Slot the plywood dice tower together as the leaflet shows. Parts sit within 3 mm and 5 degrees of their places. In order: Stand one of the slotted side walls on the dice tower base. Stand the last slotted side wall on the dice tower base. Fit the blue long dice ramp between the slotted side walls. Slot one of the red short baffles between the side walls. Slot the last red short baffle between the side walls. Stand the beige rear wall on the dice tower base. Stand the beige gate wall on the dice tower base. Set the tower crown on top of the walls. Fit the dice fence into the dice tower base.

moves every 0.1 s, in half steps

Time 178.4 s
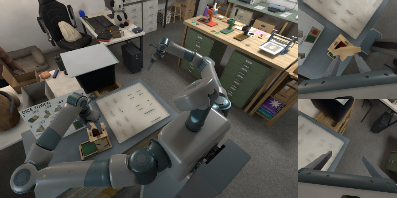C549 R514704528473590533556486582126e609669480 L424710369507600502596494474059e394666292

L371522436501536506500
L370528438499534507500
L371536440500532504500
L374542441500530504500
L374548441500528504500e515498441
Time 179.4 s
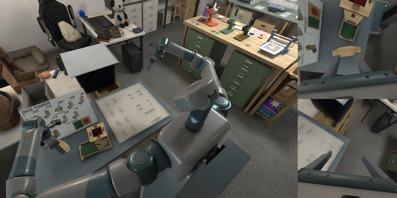C549 R514704528473590533556486582126e609669480 L373729346504600500579497438059e400668266

L387576445501522506500
L392580447500520504500
L397586447500520504500
L401592451500520504500
L407600453500518504500
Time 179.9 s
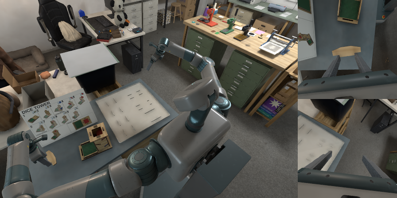C549 R514704528473590533556486582126e609669480 L352746335502600500569498428059e400672265

L414606454500518504500
L423608458500516504500
L435608466500516504500
L453598474500512504500
L469582484500508504500
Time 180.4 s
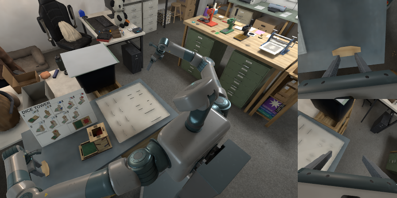C549 R513704528473590533556486582126e609669480 L337767327501600500561499421059e399679272

L485556492
L496536497
hold
hold
L503500501
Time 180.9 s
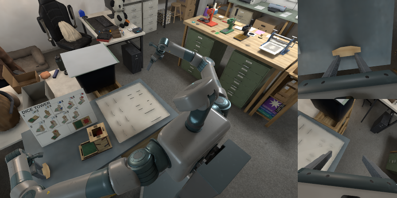C549 R514704527473590533556486582126e609669480 L336774327500600500560500420059e399683274

hold
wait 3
L505496502
hold
hold
hold
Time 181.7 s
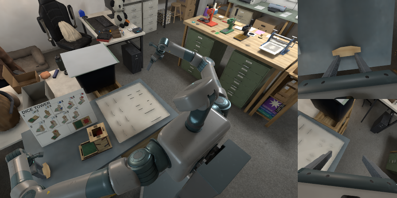C549 R513704528473590533556486582126e609669480 L336774327500600500560500420059e399683274

hold
L502498499
L502502499
L502504499500502500500
L504506498
L504506498
hold
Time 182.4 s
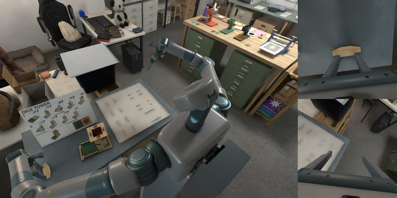C549 R513704528473590533556486582126e609669480 L336775327500600500560500420059e399683274

L503502501
hold
hold
L502498499500500500516
hold
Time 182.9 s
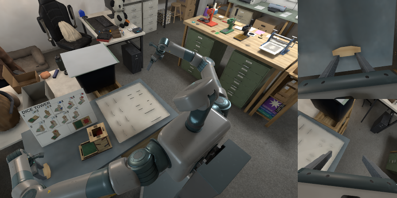C549 R514704528473590533556486582126e609669480 L336776327500600500560500420075e399684275

hold
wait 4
L502490499
L502480499
L503462501499500503500
L504448500496500506500
